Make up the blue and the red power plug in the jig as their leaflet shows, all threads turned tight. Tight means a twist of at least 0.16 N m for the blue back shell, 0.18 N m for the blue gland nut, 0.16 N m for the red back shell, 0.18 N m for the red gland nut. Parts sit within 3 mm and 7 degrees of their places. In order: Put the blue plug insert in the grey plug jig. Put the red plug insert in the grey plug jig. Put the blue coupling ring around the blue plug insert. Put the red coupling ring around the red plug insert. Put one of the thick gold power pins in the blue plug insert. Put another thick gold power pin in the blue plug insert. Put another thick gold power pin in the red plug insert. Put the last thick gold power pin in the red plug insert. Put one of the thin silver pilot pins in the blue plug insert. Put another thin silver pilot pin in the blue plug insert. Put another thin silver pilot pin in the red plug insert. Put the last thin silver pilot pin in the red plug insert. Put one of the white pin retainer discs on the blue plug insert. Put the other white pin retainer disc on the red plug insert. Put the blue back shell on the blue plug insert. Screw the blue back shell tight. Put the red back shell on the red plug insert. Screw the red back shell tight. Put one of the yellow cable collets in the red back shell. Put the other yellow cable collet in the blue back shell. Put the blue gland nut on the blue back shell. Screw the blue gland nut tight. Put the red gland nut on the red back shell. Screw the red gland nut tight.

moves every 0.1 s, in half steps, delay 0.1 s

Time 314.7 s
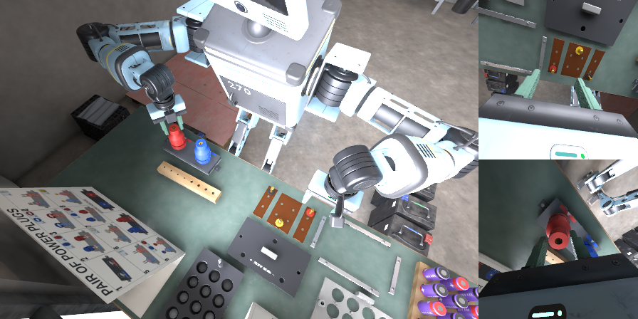C558 R448662380500600500580500560044e389611430 L561648303499600500414499552069e634608324

hold
R500500500500500500487
hold
hold
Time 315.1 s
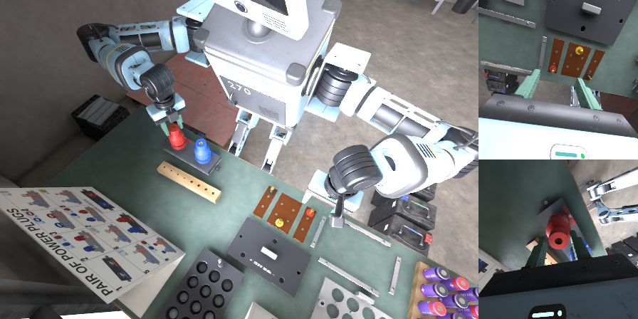C558 R448662380500600500577500563036e389611430 L561648303499600500414499552069e634608324

hold
R500500500500508500500
R500500500500546500495e497494504
R500500500500586500500
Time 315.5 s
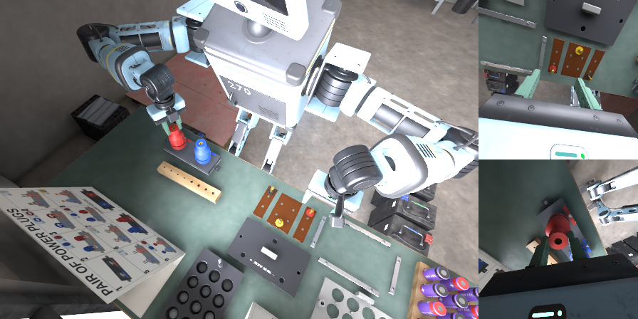C558 R448662380500600500586500551035e389611430 L561648303499600500414499552069e634608324

R500500500500606500500
R500500500500610500500e500494500
R500500500500610500500
R500500500500610500500
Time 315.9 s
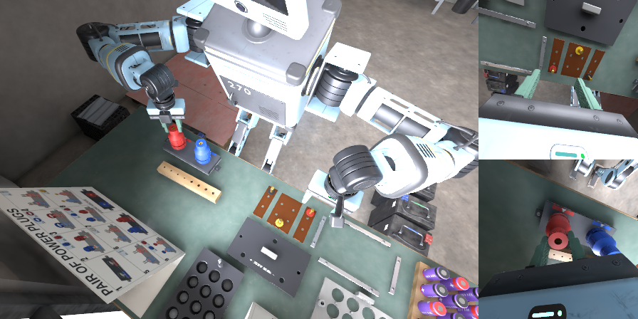C558 R448662380500600500599500484035e389610430 L561648303499600500414499552069e634608324

R500500500500610500500e500496500
R500500500500610500500
R500500500500610500500
R500500500500608500500e502494498
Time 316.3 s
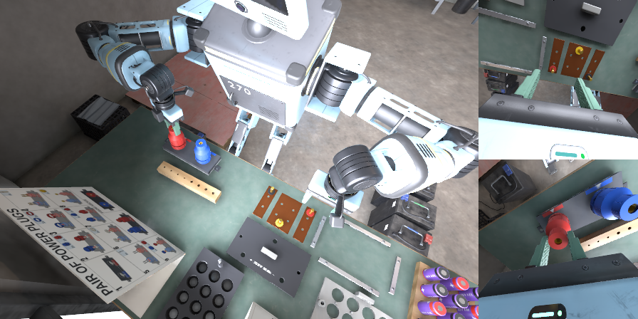C558 R448662380500600500555500416035e389610430 L561648303499600500414499552069e634608324

R500500498500608498500
R500500498500610498500
R500500500500610500500e500494502
R500500500500610500500
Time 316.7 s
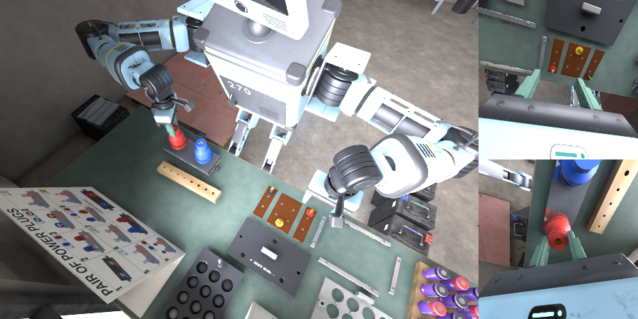C558 R448662380501600500477501403035e389609430 L561648303499600500414499552069e634608324

R500500500500610500500
R500500500502610500500
R500500500502610500500e503492496
R500500500500610500500
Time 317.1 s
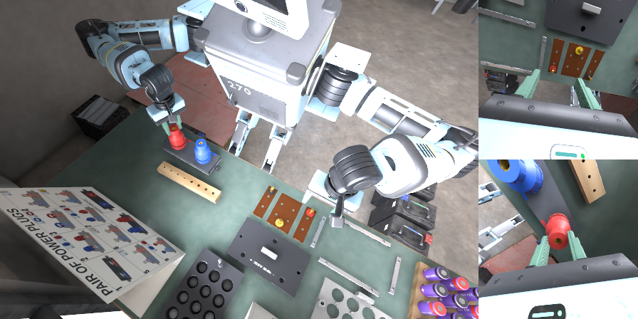C558 R448662380500600500413500451035e389608430 L561648303499600500414499552069e634608324

R500500500500610500500
R500500500500610500500e500492502
R500500498500608500500
R500500498500608500500
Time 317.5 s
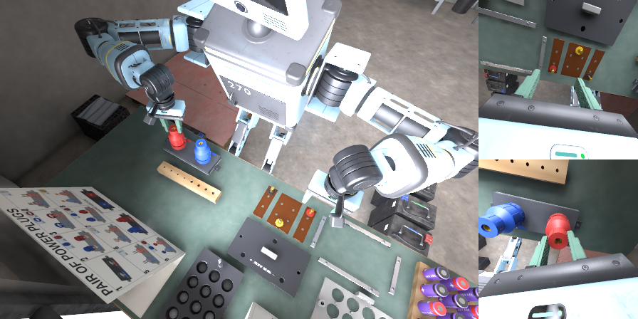C558 R448662380500600500405500531035e389607430 L561648303499600500414499552069e634608324

R500500500500610498500
R500500500500610498500e499496504
R500500500500610500500
R500500500500610500500
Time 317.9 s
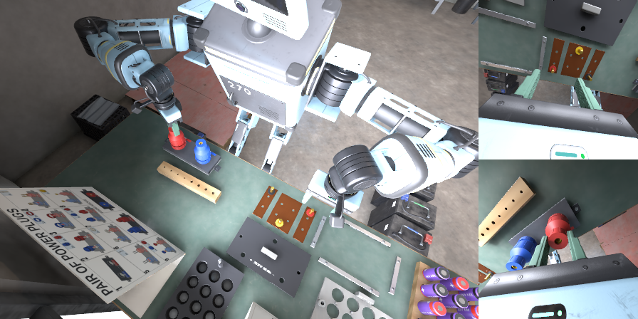C558 R448662380500600500467500594035e389606430 L561648303500600500414499552069e634608324

R500500500500610500500e502494498
R500500500500602500500
R500500500500564500500
hold
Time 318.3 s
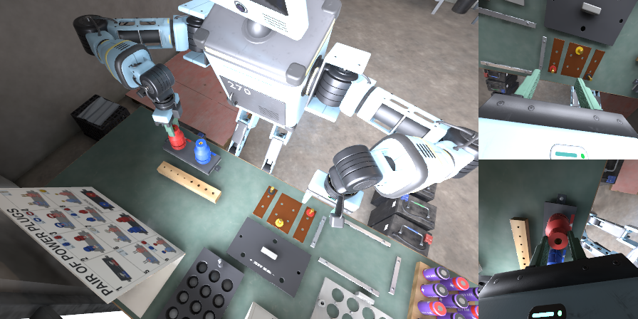C558 R448662380500600500534500594035e389606430 L561648303499600500414499552069e634608324

hold
R500500500500500500500
hold
R500500500500500500510
R500500500500500500509
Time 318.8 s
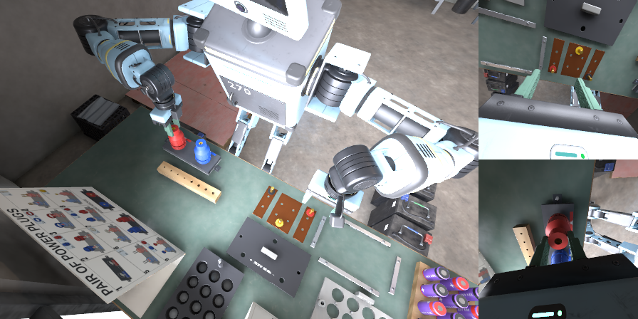C558 R448662380500600500535500594041e389606430 L561648303499600500414499552069e634608324

hold
hold
R500500500500492500500
R500500500500454500500
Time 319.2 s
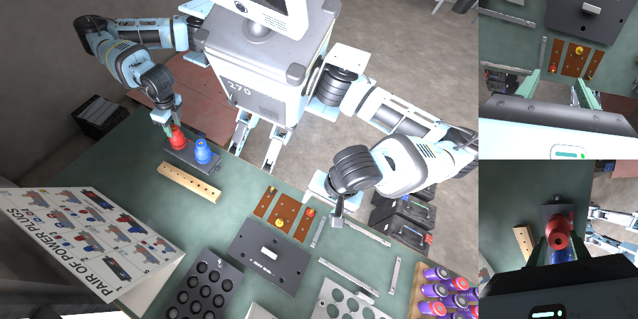C558 R448662380500600500529500596044e389606430 L561648303499600500414499552069e634608324

R500500500500414500500e500500500
R500500500500396500500
R500500500500392500500
R500500500500392500500e500502500
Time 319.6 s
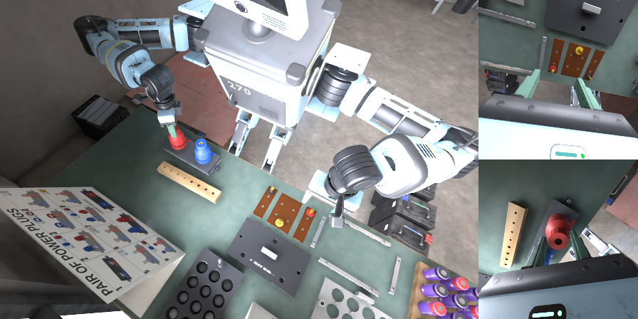C558 R448662380500600500463500593044e389607430 L561648303499600500414499552069e634608324

R500500500500392498500
R500500498500392498500
R500502500498392500500e502504498
R500500500498392500500
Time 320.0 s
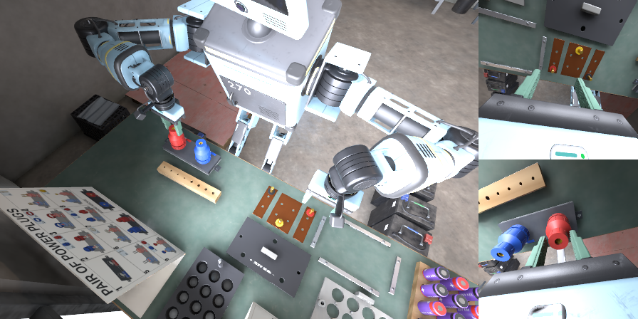C558 R448662380501600500407501537044e389607430 L561649303500600500414499552069e634608324

R500500500500392500500
R500500500500392500500e500502498
R500500500498392500500
R500500500498392500500
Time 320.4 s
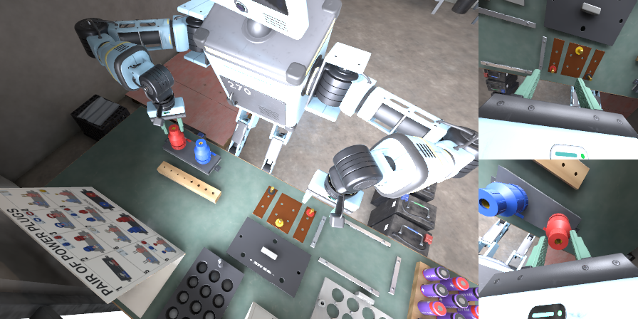C558 R448662380501600500409501458044e389608430 L561648303499600500414499552069e634608324

R500500502500392500500e500502498
R500500500500390502500
R500500498498390500500
R500500500498392500500e502502498
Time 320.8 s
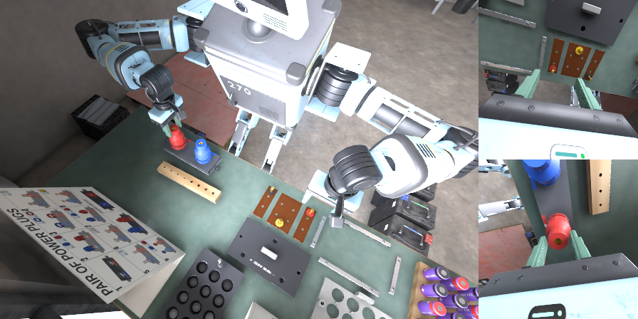C558 R448662380501600500469501405044e389609430 L561648303499600500414499552069e634608324

R498500500500400500500
R500500500500436500500
hold
hold
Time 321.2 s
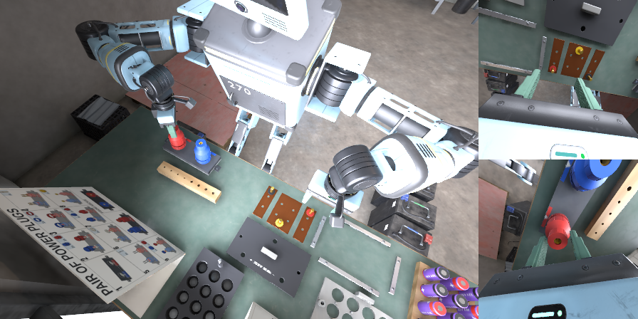C558 R448662380500600501516500401044e389609430 L561648303499600500414499552069e634608324

R500500500500500500487
hold
hold
hold
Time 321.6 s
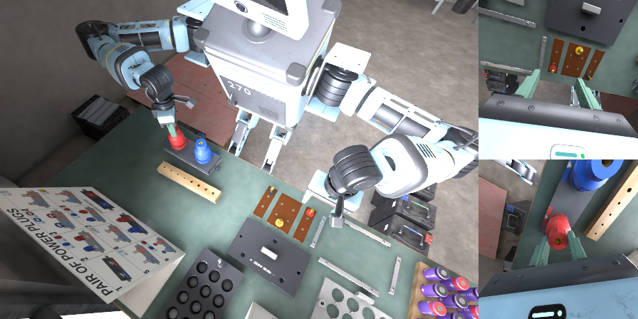C558 R448662380500600501517501401036e389609430 L561648303499600500414499552069e634608324

R500500500500508500500
R500500500500542500495
R500500500500578500500e500494502
R500500500500596500500
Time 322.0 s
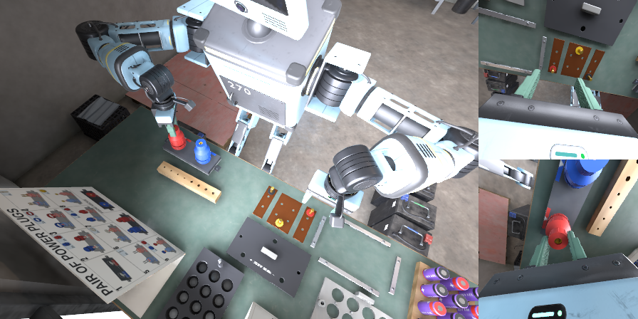C558 R448662380500600500486500401035e389609430 L561648303499600500414499552069e634608324

R500500500502598500500
R500500500502598500500
R500500500502598500500e500492500
R500500500500598500500
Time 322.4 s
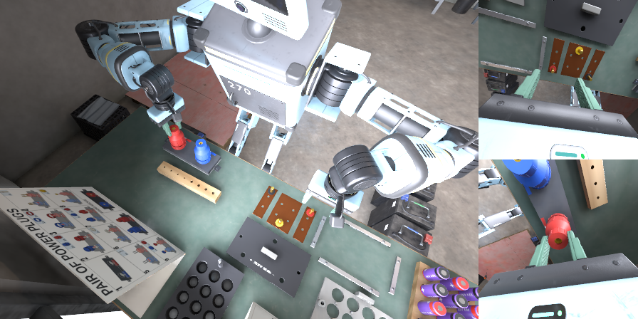C558 R448662380500600500423500436035e389608430 L561648303499600500414499552069e634608324

R500500500500600500500
R500500500500600500500
R500500500500598498500e499496504
R500500500500598498500
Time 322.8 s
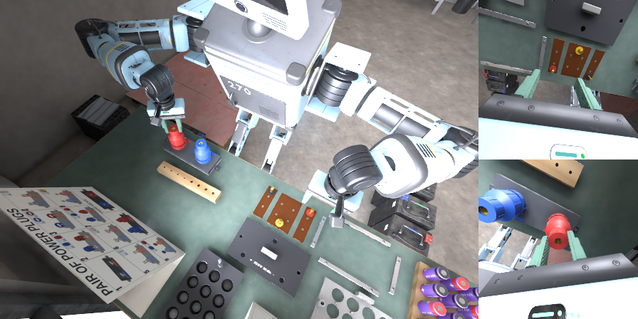C558 R448662380500600500400500505035e389608430 L561649303500600500414499552069e634608324

R502500500500598500500
R502500498500598500500e498494502
R500500498500596498500
R500500498500586498500
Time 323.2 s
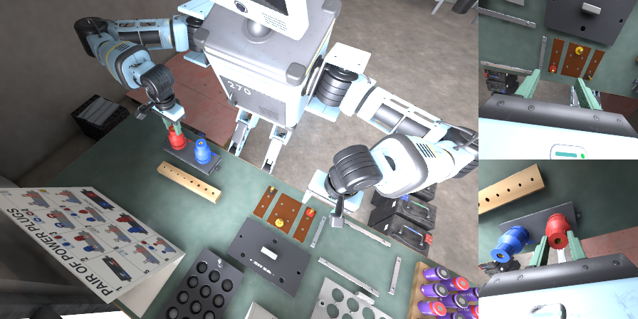C558 R448662380500600500429500570035e389607430 L561648303499600500414499552069e634608324

R500500500500572498500
R500500500500554500500e500494502
R500500500500540500500
R500500500500522500500
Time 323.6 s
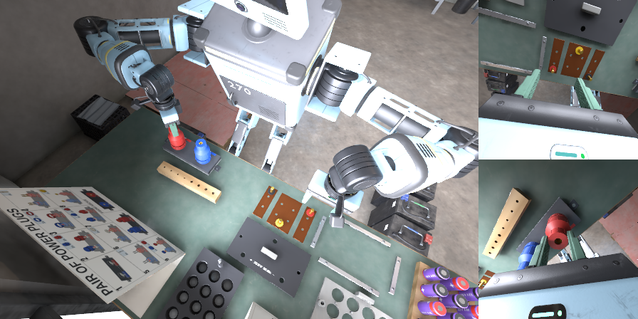C558 R448662380500600500466500594035e389606430 L561648303499600500414499552069e634608324

hold
hold
R500500500500512500500
R500500500500520500500
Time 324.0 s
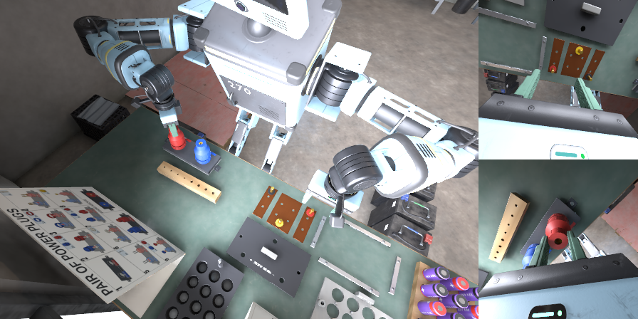C558 R448662380500600500470500595035e389606430 L561648303499600500414499552069e634608324

R500500500500514500500
hold
hold
R500500500500502500511
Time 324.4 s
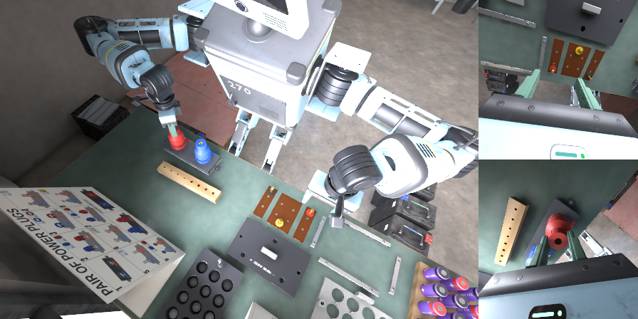C558 R448662380500600500475500597035e389606430 L561648303499600500414499552069e634608324

hold
hold
hold
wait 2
R498474500
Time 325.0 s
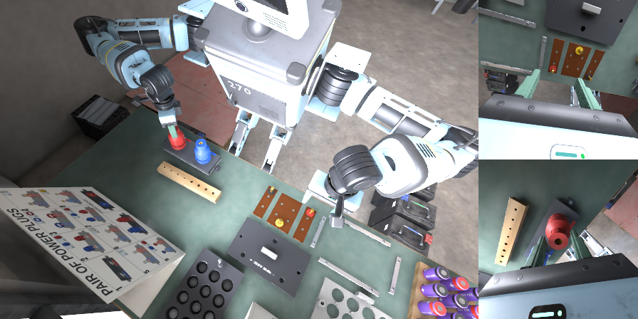C558 R448662380500600500475500597046e389606430 L561648303499600500414499552069e634608324

R490448503500496500515
R455446518500478500500
R419458533500458500530
R398472541500444500500
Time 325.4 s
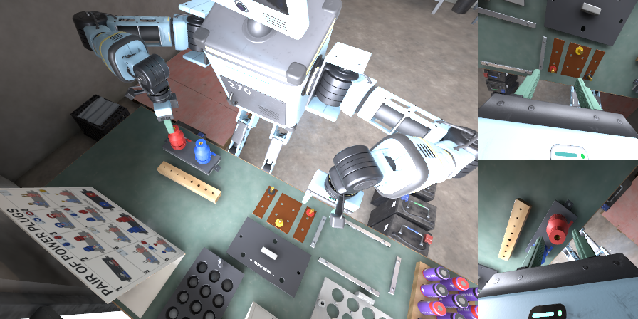C558 R441653382500600500465500594068e387604442 L561649303499600500414499552069e634608324

R396484540500436500517
R396492538500434500500
R396492538500436502509
R413494534500452502500
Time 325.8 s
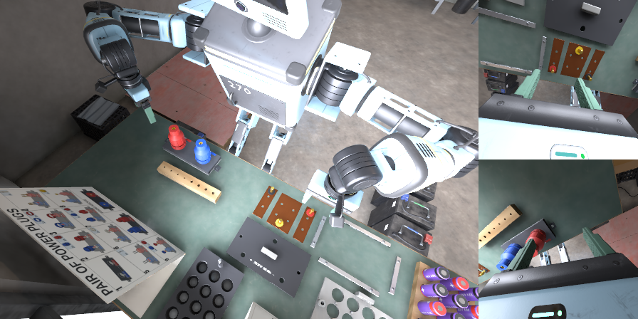C558 R419649391501600500426501568099e387607463 L561648303499600500414499552069e634608324

R436496526500470502500
R464498513502486502500
R487498504
hold
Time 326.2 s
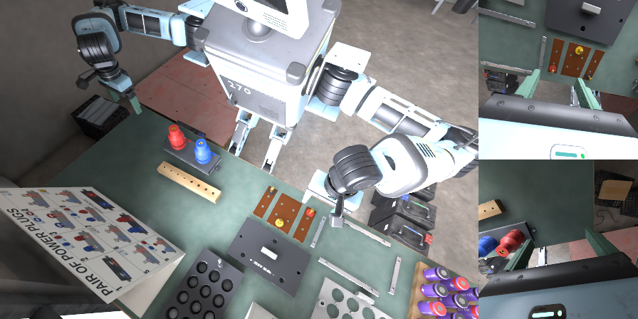C558 R407648396501600500415501552100e389608470 L561648303499600500414499552069e634608324

R500500500500500500500
hold
hold
hold
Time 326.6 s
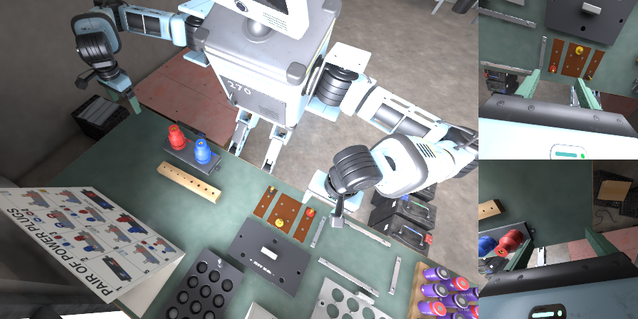C558 R407648396501600500415500552100e389608470 L561648303499600500414499552069e634608324

hold
hold
hold
hold
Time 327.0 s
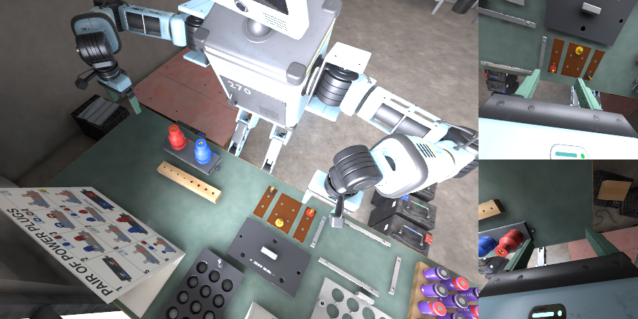C558 R407648396500600500415500552100e389608470 L561648303499600500414499552069e634608324

hold
hold
hold
hold
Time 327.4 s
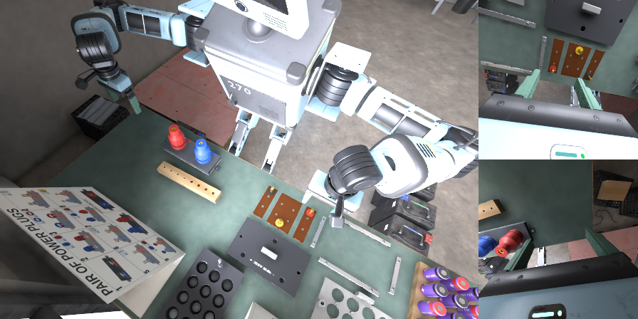C558 R407648396500600500415500552100e389608470 L561648303499600500414499552069e634608324

done
